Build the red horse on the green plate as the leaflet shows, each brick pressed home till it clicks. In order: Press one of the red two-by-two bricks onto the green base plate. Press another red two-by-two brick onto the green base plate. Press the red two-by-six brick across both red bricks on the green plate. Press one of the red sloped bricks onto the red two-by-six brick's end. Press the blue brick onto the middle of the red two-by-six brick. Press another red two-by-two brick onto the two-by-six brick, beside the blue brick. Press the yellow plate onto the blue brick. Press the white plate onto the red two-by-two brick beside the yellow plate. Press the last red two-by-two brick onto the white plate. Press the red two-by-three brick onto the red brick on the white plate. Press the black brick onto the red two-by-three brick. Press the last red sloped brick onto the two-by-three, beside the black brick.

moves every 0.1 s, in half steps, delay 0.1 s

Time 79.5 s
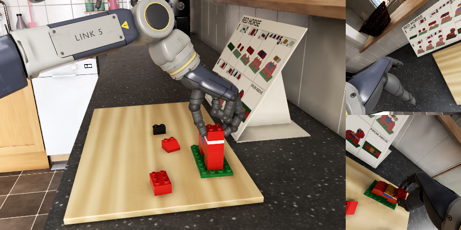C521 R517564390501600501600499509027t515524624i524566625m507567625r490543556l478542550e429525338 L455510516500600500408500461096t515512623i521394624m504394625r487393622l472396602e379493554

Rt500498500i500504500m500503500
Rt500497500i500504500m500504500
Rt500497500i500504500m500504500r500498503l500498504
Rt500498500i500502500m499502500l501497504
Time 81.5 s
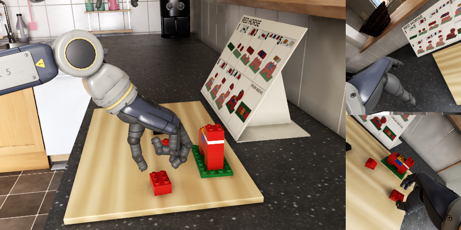C521 R490573376500600500597500525042t515519624i524575625m506575625r490540566l479539559e399533328 L455509516500600500408500461096t515512623i521394624m504394625r487393622l472396602e379493554

R498508501
R498522501
R498530501
R498530501t500504500i500496500m500497500
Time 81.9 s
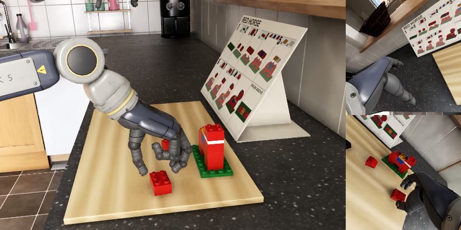C521 R490577376500600500597500524042t515519624i524575625m506575625r490540566l479539559e398535329 L455509516500600500408500461096t515512623i521394624m504394625r487393622l472396602e379493554

R498524501t500505500i500495500m500496500
R498516500i500495500m500496500
R498506500t500504500i500495500m500496500
Rt500503500i500495500m500496500
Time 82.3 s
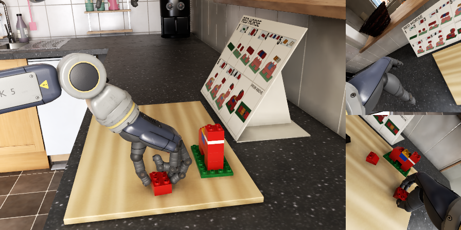C521 R490581376500600500597500524031t515523624i524569625m506571625r490540566l479539559e397537330 L455509516500600500408500461096t515512623i521394624m504394625r487393622l472396602e379493554

Rt500504500i500495500m500496500
R498496501t500499500i500501500m500496500
R500482502t500506499i499497499m500498499
R507464504t502519495i499490497m500493497r500501498l500501498e523480491
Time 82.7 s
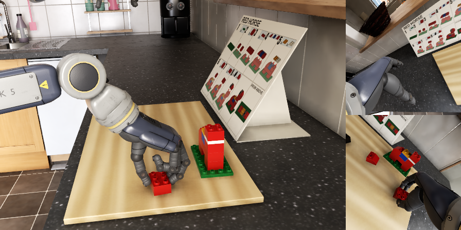C521 R490580376500600500597500524029t515523624i524568625m506567625r490540566l479539559e398537330 L455509516500600500408500461096t515512623i521394624m504394625r487393622l472396602e379493554

R527440515500504500500t503531489i498484495m500488495r500500497l501500497e552466490
R547420524500508500500t503533487i498483494m500486494r500500497l501500497
R562412532500510500500i498482494m499485494r500500497l501501498
R571416537500512500500r500500497l500500498
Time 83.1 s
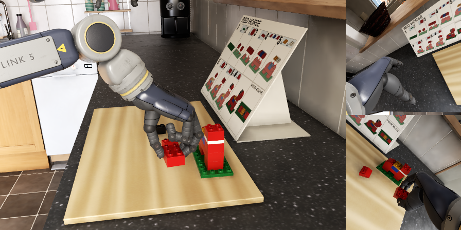C521 R500564381500600500598500520025t515527624i524567625m507567625r490540562l479539556e413528330 L455509516500600500408500461096t515512623i521394624m504394625r487393622l472396602e379493554

R575440539500512500500r500500497l500500498e594452530
R571468536500512500500t504532488r500500497l500500498e581462537
R551488527500508498500e554480532
R527500515500504498500r500501497l500501498
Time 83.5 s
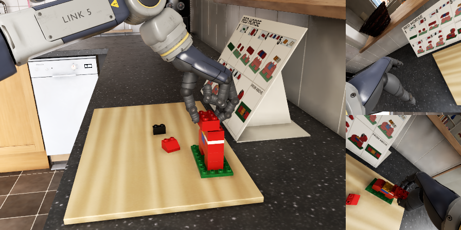C521 R516555389499600500599501512025t515526624i525567625m506567625r490540559l479540553e430520336 L455509516500600500408500461096t515512623i521394624m504394625r487393622l472396602e379493554

R509502504
R500500500
Rr499501499l500501499
hold
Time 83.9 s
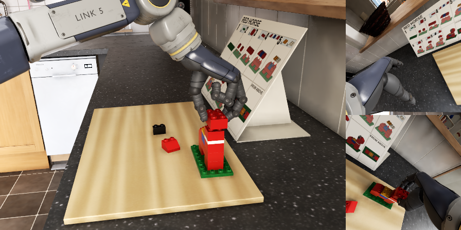C521 R517556389500600500599500511025t515526624i525567625m506567625r490541557l478541552e431520337 L455509516500600500408500461096t515512623i521394624m504394625r487393622l472396602e379493554

R498500501500502500500
R498504501500504500500t505532488r500502499
R496508499499506498500
R496508499
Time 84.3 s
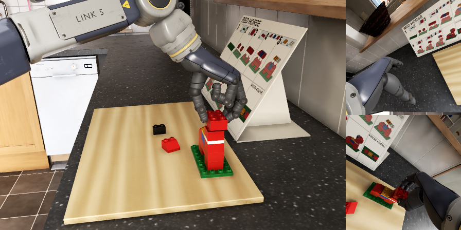C521 R517557389501600500600499508025t515526624i525567625m506567625r490543556l478541551e431521338 L455509516500600500408500461096t515512623i521394624m504394625r487393622l472396602e379493554

R496506499500502500500
R498504500
R498504501
R498510501
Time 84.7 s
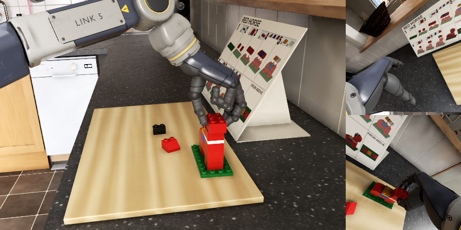C521 R517558389501600500600499507025t515526624i525567625m506567625r490543556l478541551e431522338 L455509516500600500408500461096t515512623i521394624m504394625r487393622l472396602e379493554

R498518500
R498524500
R498524500
R498526500
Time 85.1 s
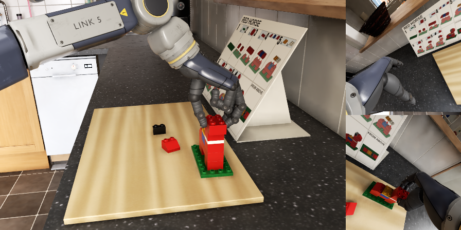C521 R517559389502600500600498507025t515526624i525566625m506567624r490543556l478541551e430523338 L454509516500600500408500461096t515512623i521394624m504394625r487393622l472396602e379493554

hold
hold
R498510500t502525492i498487497m500489497
R496500499t501509498i499496499m500496499
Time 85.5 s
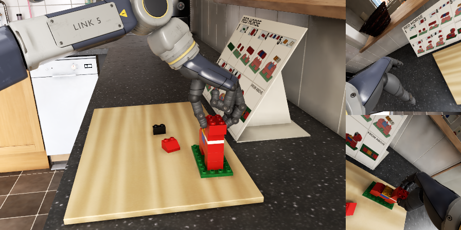C521 R517559389501600500600499507025t515526624i524566625m506567624r490543556l478541551e431523338 L455509516500600500408500461096t515512623i521394624m504394625r487393622l472396602e379493554

R498500500t500499500i500501500m500501500
R496500499t500498500i500502500m500502500
Rt500498500i500504500m500504500
Rt500497500i500504500m500504500
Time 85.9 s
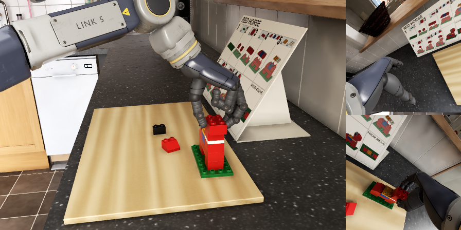C521 R517559389500600500600500507031t515523624i524569625m506569624r490543556l478541551e430523338 L455509516500600500408500461096t515512623i521394624m504394625r487393622l472396602e379493554

hold
R498496501m500501500r500498504l500499502
R498482501r500499503l501498505
R495466505500496500500m500500501r500498507e509478496
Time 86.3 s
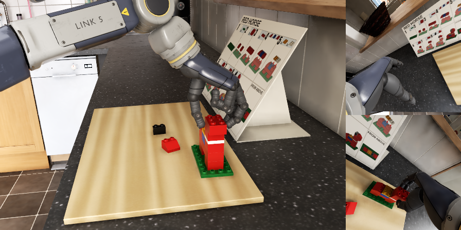C521 R517558389500600500600500507036t515521624i524572625m506572624r490542559l478540553e431522338 L455509516500600500408500461096t515512623i521394624m504394625r487393622l472396602e379493554

R485462519500480500500i499501500l500499502
R475472535500464500500t500504500i499496500m500497500r500499506l500500504
R464494553500446500500t500505500m500495500
R456516567500430500500t500505500i500496500
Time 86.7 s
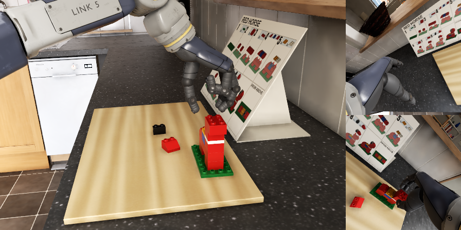C521 R512553397500600500594500533031t515523624i523569625m506569625r490540566l478539558e431520337 L455509516500600500408500461096t515512623i521394624m504394625r487393622l472396602e379493554

R453530573500424500500t500504500i500499500m500498500e500516508
R451536572500424500500t501512497i500495499m500495498r500500497l501500499e507516514
R451536572500424500500t500502500i500499500m500498500r500500499l501500500e515518524
R450536574500422500500t500497501m500501501r500500501l500500501e523518533
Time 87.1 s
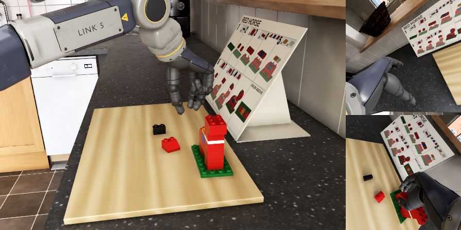C521 R502560413500600500560500580018t516532623i524565625m506565624r490540565l479539559e432524340 L455509516500600500408500461096t515512623i521394624m504394625r487393622l472396602e379493554

R453536573500424500500e529516540
R453536573500424500500i500501500r500500501e535514548
R454534569502428500500e536508552
R458530562502436500500
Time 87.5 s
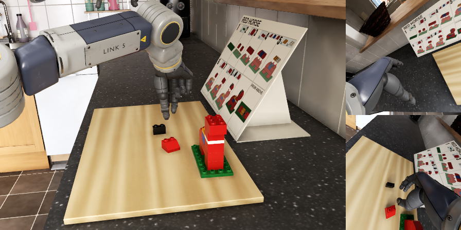C521 R492569429500600500507500600025t515526625i524567625m506567626r490540566l478539560e439527350 L455509516500600500408500461096t515512623i521394624m504394625r487393622l472396602e379493554

R471520542500454500500
R482510524500472500500
R491504510500488498500
hold
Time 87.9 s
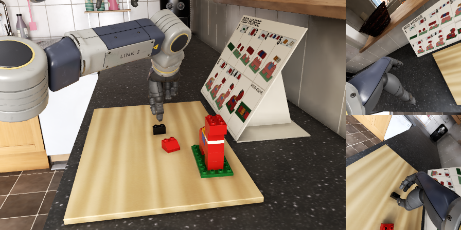C521 R488572436500600500482500598026t515526625i524567625m506567626r490540566l478539560e442527356 L455509516500600500408500461096t515512623i521394624m504394625r487393622l472396602e379493554

hold
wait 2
R498498500
R498504500
R498516500
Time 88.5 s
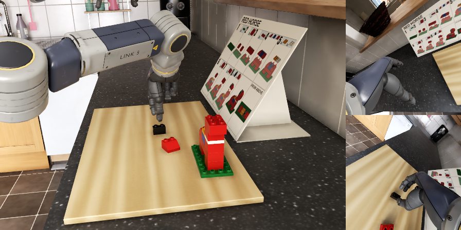C521 R488572436500600500482500598026t515526625i524567625m506567626r490540566l478539560e442528356 L455509516500600500408500461096t515512623i521394624m504394625r487393622l472396602e379493554

R498526500
R498532500
R498530501t500506500i500496501m500494500
R498520501
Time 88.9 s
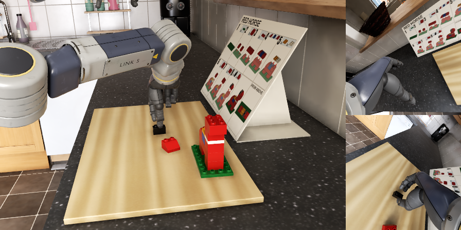C521 R488578436500600500482500598025t515526625i524567625m506567626r490540566l478539560e441531357 L455509516500600500408500461096t515512623i521394624m504394625r487393622l472396602e379493554

R498510500t500506500i500495500m500494500
Rt500505500i500493500m500494500
Rt500505500i500493500m500494500
Rt500502499i500498499m500498499
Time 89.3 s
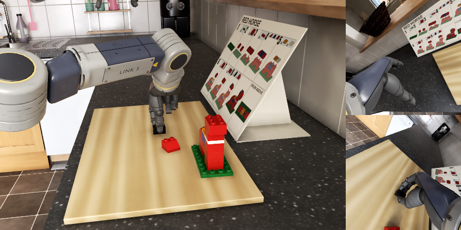C521 R488580436500600500482500598013t515532625i524560626m506560626r490540566l478539560e441531357 L455509516500600500408500461096t515512623i521394624m504394625r487393622l472396602e379493554

R499490496t501514495i499495497m500494496r500500498l501500499e507490498
R502474492500502500500t502525490i498490495m499489494r500500497l501500497e508484494
R515458475t503532485i497485494m499485492r500500497e509478490
R535444445500502500500t503531486r500500497l501500497e508468484
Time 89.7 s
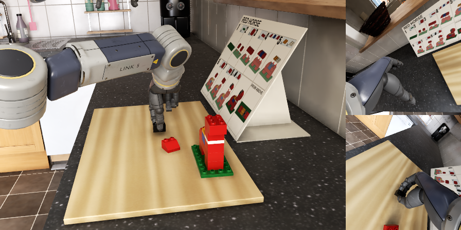C521 R489577435500600500483500599010t516534624i524560625m506559625r490540564l479539558e442528355 L455509516500600500408500461096t515512623i521394624m504394625r487393622l472396602e379493554

R551436422500504500500t503530487r500500497e509460480
R558436409500506500500t503529487r500500497l500500498e511456482
R561436404r500500497l500500498e513454489
R561434404500504500500e519448497
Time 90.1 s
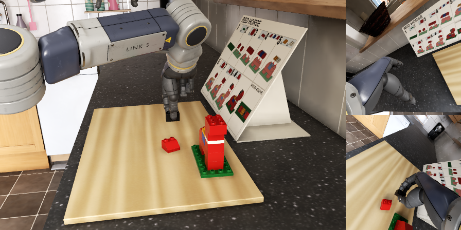C521 R501563417500600500486500599009t516535624i523560625m507559625r490540561l479539555e443519351 L455509516500600500408500461096t515512623i521394624m504394625r487393622l472396602e379493554

R558438409500506500500r500501497l500501498e524448504
R556446415e526444513
R544464431498504500500
R528486453r499501499l500501498
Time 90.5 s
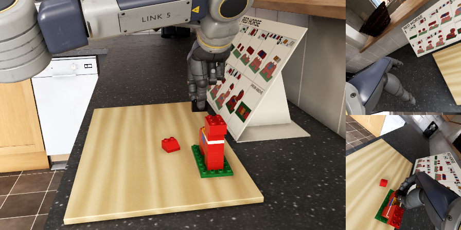C521 R514551397500600501490499599009t516535624i523560625m507559625r490541558l479540553e448508352 L455509516500600500408500461096t515512623i521394624m504394625r487393622l472396602e379493554

R512500478
R502502492
Rr500501499
hold
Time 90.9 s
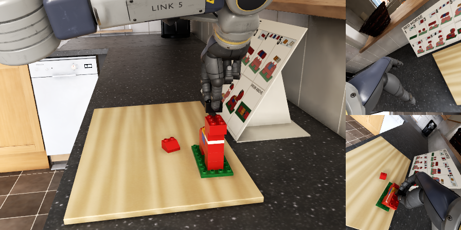C521 R517550392500600500490500600009t516535624i523560625m507559625r490542556l478541551e449507353 L455509516500600500408500461096t515512623i521394624m504394625r487393622l472396602e379493554

hold
R498504501500496498500
R498510500503494495500
R498510500503496497500
R496506499
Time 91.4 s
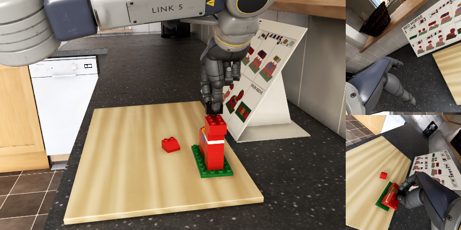C521 R517552392502600501488499599009t516535624i523560625m507559625r490542556l478541551e448508353 L455509516500600500408500461096t515512623i521394624m504394625r487393622l472396602e379493554

R496504501
R496504501
R496510501
R496516501
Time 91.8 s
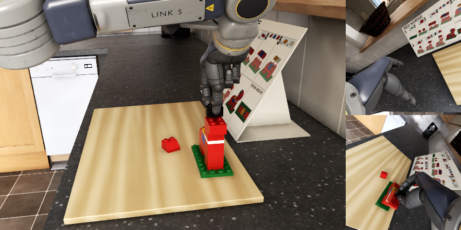C521 R517553392502600502487499599009t515535624i523559625m507559625r490542556l478541551e448508353 L455509516500600500408500461096t515512623i521394624m504394625r487393622l472396602e379493554

R498520501
R498524501
R498518500
hold
